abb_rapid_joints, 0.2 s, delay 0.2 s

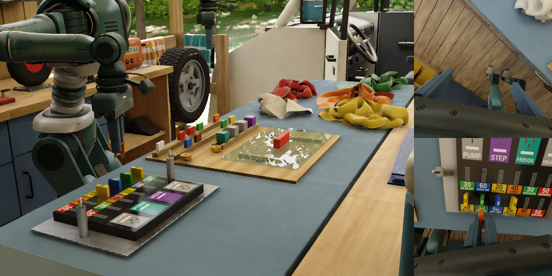R joints 95 116 -98 113 -93 88 6, 230 -550 115, 0 1 -100, -16 -99 -1, 8. L joints -29 126 29 110 118 -76 34, 411 326 233, 0 0 -100, 0 -100 0, 110. Torso joints 435. Base. Camera 468 -1590 435, -4 96 -29, 100 3 -3
T_ROB_R: MoveAbsJ [95.1,116.1,-98.0,112.8,-92.8,87.9,6.3], vmax, fine, tool0;
T_ROB_R: g_MoveTo 7.6;
T_ROB_L: MoveAbsJ [-29.4,125.9,29.3,109.5,118.0,-75.6,34.0], vmax, fine, tool0;
T_ROB_L: g_MoveTo 110.0;
Set_torso [434.6];
Set_base [0.0,0.0,0.0];

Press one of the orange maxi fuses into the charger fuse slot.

T_ROB_R: MoveAbsJ [96.3,117.2,-103.5,95.5,-93.2,82.5,1.5], vmax, fine, tool0;
T_ROB_R: g_MoveTo 0.0;
T_ROB_L: MoveAbsJ [-29.7,125.9,29.1,109.7,117.7,-75.2,34.1], vmax, fine, tool0;
Set_torso [438.5];
Set_base [-0.2,-0.1,0.0];
